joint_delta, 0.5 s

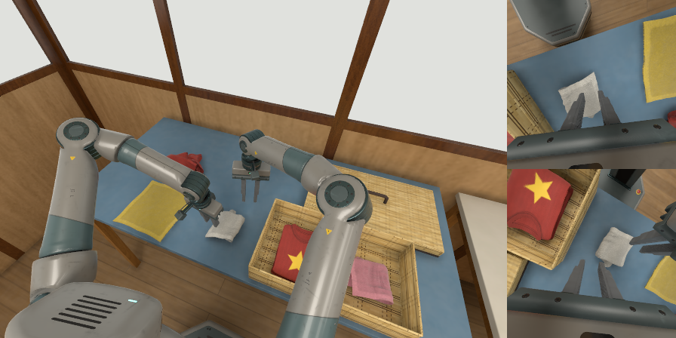R joints 117 7 -113 80 -54 80 42, 608 22 936, -10 0 -99, -34 94 4, 33. L joints 120 33 -116 128 96 -68 82, 495 135 869, 14 0 -99, 14 99 2, 33. Torso joints 552. Base. Camera 117 -191 1658, 64 26 -72, 38 -92 1

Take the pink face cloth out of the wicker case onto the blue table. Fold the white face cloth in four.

R510639507623434504332500 L491506502483517496347500 B500500500
